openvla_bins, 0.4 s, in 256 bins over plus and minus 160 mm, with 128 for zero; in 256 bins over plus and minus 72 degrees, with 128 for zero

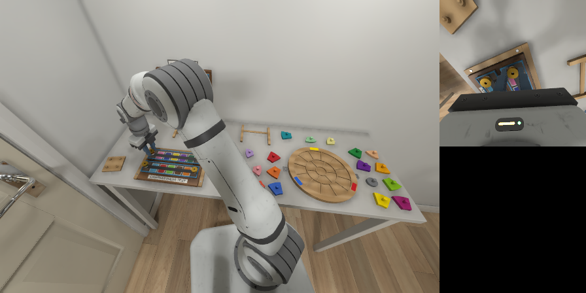R -310 19 742, 0 65 76, 43 -69 59, 23. Base. Camera 1444, 0 -66 -75

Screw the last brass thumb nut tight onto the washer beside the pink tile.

128 128 127 128 111 109 89 128 128 128
